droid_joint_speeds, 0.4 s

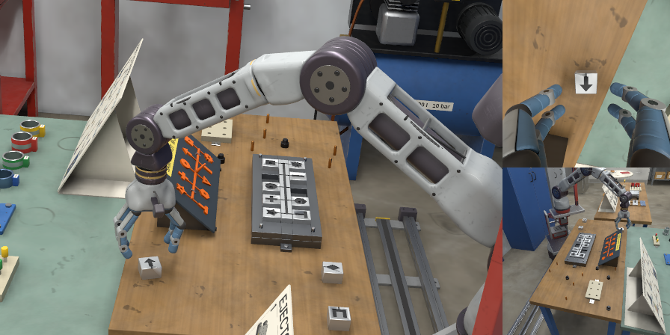R joints -31 52 73 0 56 -40, 881 353 58, 0 0 -100, 33 94 0, 71, tips 18 -44 146, 18 44 146, -18 42 147, -18 -43 147. Torso joints 396. Base. Camera -302 1106 967, 68 -57 -46, -61 -79 8

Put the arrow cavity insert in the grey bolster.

[0.00, 0.09, 0.00, 0.00, -0.09, 0.06, 0.62, 0.002, 0.031, 0.000, 0.000, -0.031, 0.000, 0.000, -0.031, 0.000, 0.000, 0.031, 0.000, 0.000, 0.000, 0.000, 0.000]
